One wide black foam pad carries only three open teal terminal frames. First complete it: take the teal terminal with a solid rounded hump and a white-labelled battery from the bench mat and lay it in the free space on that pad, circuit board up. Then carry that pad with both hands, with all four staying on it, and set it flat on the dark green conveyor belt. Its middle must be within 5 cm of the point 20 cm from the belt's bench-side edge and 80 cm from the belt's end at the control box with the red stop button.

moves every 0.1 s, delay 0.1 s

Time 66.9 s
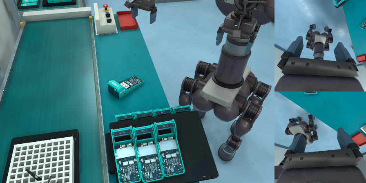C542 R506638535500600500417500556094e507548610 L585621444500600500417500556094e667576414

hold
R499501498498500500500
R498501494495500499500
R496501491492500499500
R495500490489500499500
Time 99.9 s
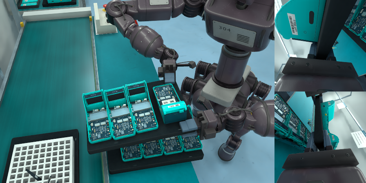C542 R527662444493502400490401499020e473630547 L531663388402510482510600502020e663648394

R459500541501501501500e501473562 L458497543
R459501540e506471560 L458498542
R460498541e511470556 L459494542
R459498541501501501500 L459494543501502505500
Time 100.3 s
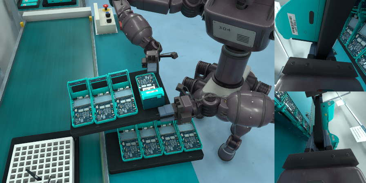C542 R510661461493501400490401499020e475619572 L514662405402510483510600502020e644649396

R458499540502501500500 L459497541502501504500e454507515
R458498539502501499500 L459495541502501503500e453503517
R458495540502502499500 L459491542501501503500e454504521
R458495540502503499500 L459492542502501503500e455507525
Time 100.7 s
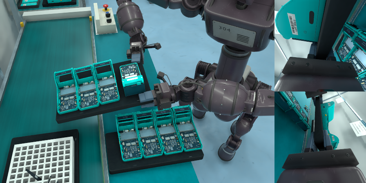C542 R491660479495502400486401498020e483606590 L495662423402514483513599502020e624645402

R457496540502503499500 L459493541502501503500e455506527
R456498539502503498500 L459495541502501502500e456506530
R456501539502503498500 L460499541502501502500e457507534
R457509538502504498500 L461506540502501502500e460512538
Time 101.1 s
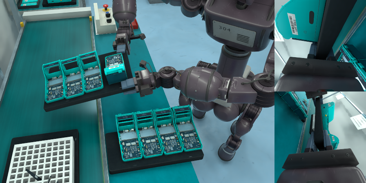C542 R476660494496503400482402497020e491596599 L479662438403518483518598503020e605642414

R459518537502504498500 L462515538502501501500e463518541
R462527533503504497500 L466526535502500501500e468524542
R467533528 L471531529502500502500e474529541
R475536522502504499500 L478533523502500503500e482531538
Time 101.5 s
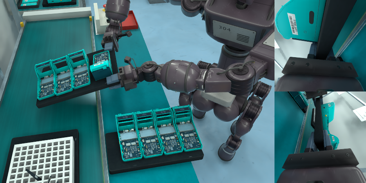C542 R461670508496505400477403496020e490598598 L465672452404523484523597504020e590646431

R481536516 L485533517e488531534
R487533510 L491530512e494530528
R491528506 L495526508e498529521
R495522504 L498520505e500524515
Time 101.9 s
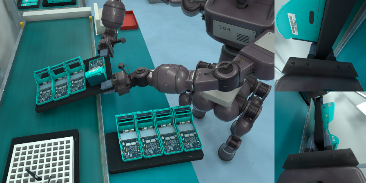C542 R456684513496505400476403496020e485606594 L459685457404524484524597504020e585654443

R496515501 L500513503e502520510
R498508501502503501500 L502505502e503516506
Le504512503
L502499501e503510501
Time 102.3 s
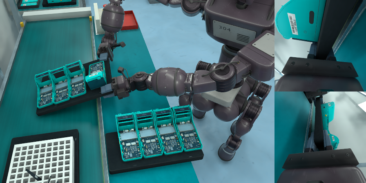C542 R455688513496505400477403496020e483609592 L459690458404524484523597504020e585657446

Le503509500
Le503509499
Le503508499
Le503508500
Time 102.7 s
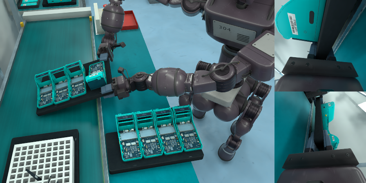C542 R455688513496505400477403496020e483610592 L459690458404523483523597504020e585658446

L501498500501500501530e503508500
Le503508500
hold
hold
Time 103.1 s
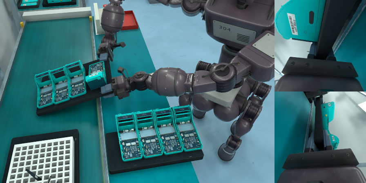C542 R455688513496505400477403496020e483610592 L459689458404524484523597504034e586658446

hold
hold
hold
R498499499 L500500501
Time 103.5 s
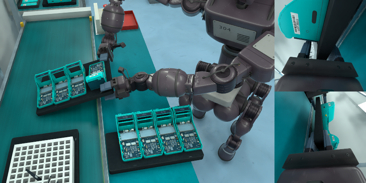C542 R455688513496505400477403496020e483610592 L459689458404523484522597505050e586660446

hold
hold
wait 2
R497500499 L503499500
R493500500 L508497501
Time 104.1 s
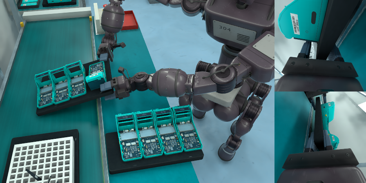C542 R455688513496505400477403496020e483610592 L459689458404523484522597505050e586660446

R487502501501503500500 L517493502
R480504501501503501500 L526488504
R472505502 L533480505
R464506503501504501500 L534471505
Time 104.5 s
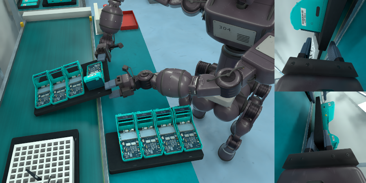C542 R450690514496505400479402496020e482613590 L467686459404523484522597505050e593659434

R460506504502504502500 L530464505e515480469
R458505504503504503500 L523462504e510477475
R461504503505504505500 L516464503e506478482
R467504502506504506500 L511470502e504481488
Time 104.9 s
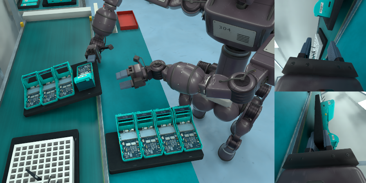C542 R434692516497506400483402495020e479619586 L479672461404523484522597505050e598651424

R475504502507504507500 L507477501
R483505502507504507500 L504484501
R490505501507503507500 L502491500
R495505500506503506500
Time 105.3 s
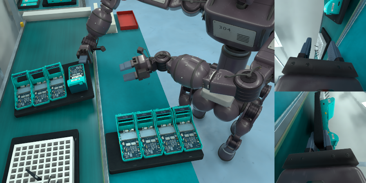C542 R425694516495513401494401488020e478622584 L482663462404523484522597505050e599647421

R498504500506503505500
R498503500505503504500
R498502500504503503500
R498502500503503501500
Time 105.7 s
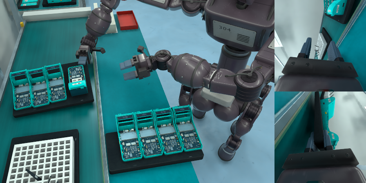C542 R425696516495518402503402482020e478621584 L482663462404523484522597505050e599647421

R499501500503503500500
hold
hold
hold
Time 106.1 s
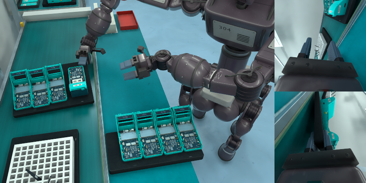C542 R425696516495519402505402481020e478621584 L482663462404523484522597505050e599647421

R498500502
R497500503501504499500
R497500506501506499500
R496499509502507499500
R495499511502507498500
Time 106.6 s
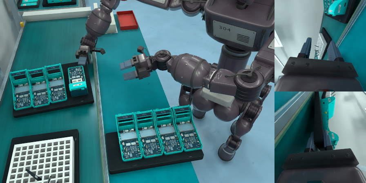C542 R424697517493518402505402481020e479621585 L482663462404523484522597505050e599647421

R495500511502507498500
R496501509
R498500507503506498500
R499499505503505498500
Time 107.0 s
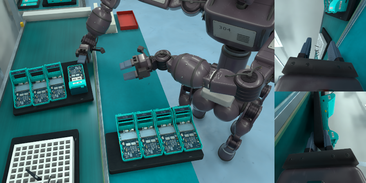C542 R423697520490518402505402482020e479621586 L482663462404523484522597505050e599647421

hold
hold
hold
R499500502502504498536
hold
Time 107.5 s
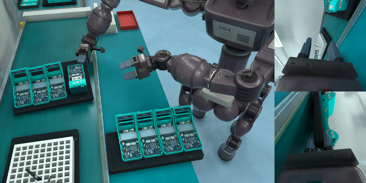C542 R423696521489518402504402481020e479621586 L482663462404523484522597505050e599647421

hold
hold
hold
hold
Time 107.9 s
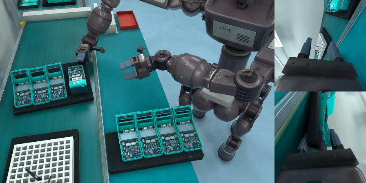C542 R422697521486520403503402480057e479620586 L482663462404523484522597505050e599647421

R502500501502500499500
R502501502504500499500
R502503503507500498500
R502505505511501497500
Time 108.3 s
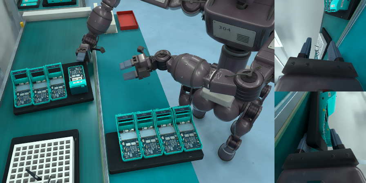C542 R422697522486523404502403477057e480619587 L482663462404523484522597505050e599647421

R502507506514501496500
R502507506516501495500
R502507507516501495500
R502507507516500495500
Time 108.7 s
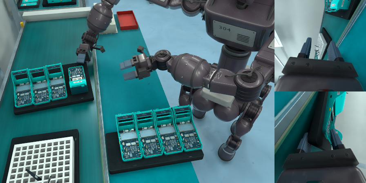C542 R423701523486542410496409458057e481615588 L482663462404523484522597505050e599647421

R502506506513500496500
R501503504509501497500
R501501504505500498500
R502499505
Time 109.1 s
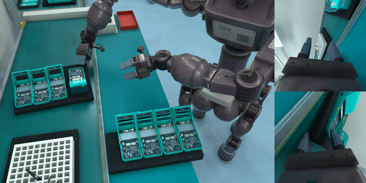C542 R423703525488556418492417444057e481613589 L482663462404523484522597505050e599647421

R502499508501500500500
R502499510
R502497514
R503494518
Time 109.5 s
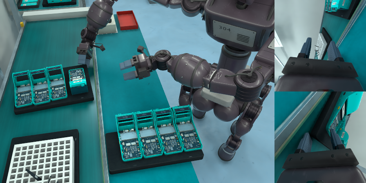C542 R424703529488558419492418443056e482611590 L482663462404523484522597505050e599647421

R503489519
R502482517
R502474516
R502468517
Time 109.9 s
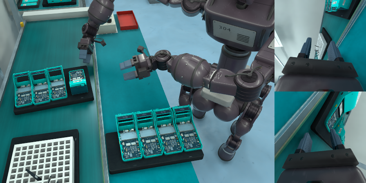C542 R425696537488558419492418443056e485605594 L482663462404523484522597505050e599647421

R502465517
R503464517e517479517
R502468515e516482515
R501476511e511485507
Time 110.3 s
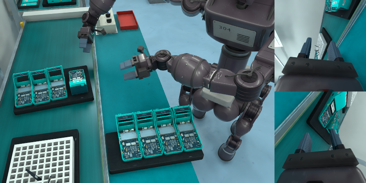C542 R426683543488558419492418443056e492596601 L482663462404523484522597505050e599647421

R501487507
R500495502
hold
R500499500
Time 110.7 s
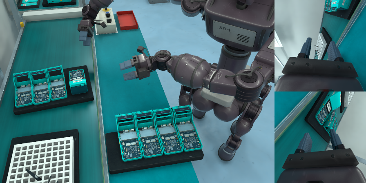C542 R426678546488558419492418443056e494594601 L482663462404523484522597505050e599647421

hold
hold
hold
hold
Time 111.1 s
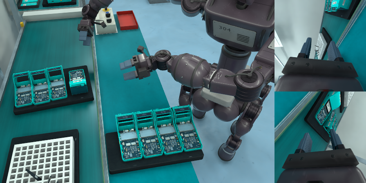C542 R426678546488558419492418443056e494594601 L482663462404523484522597505050e599647421

hold
hold
hold
hold
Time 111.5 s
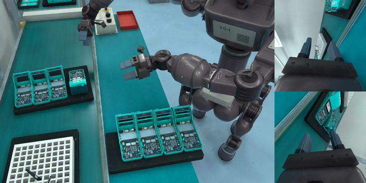C542 R426678546488558419492418443056e494594601 L482663462404523484522597505050e599647421

done
